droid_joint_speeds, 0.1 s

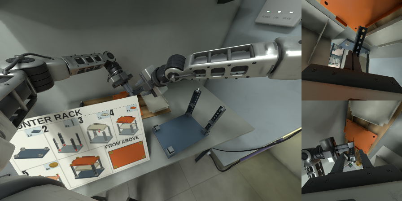R joints 104 10 -110 93 -95 29 -65, 474 148 224, 30 65 -70, -28 -64 -71, 44. L joints 86 42 -99 58 138 -88 75, 500 214 160, -30 -64 -71, 91 -42 0, 1. Torso joints 473. Base. Camera 120 19 510, 70 17 -69, 23 -97 0

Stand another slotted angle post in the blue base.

[-0.03, -0.04, 0.00, -0.07, 0.03, 0.00, -0.05, 0.60, 0.00, 0.00, 0.00, 0.00, 0.00, 0.00, 0.00, 1.00, 0.000, 0.000, 0.000, 0.00]
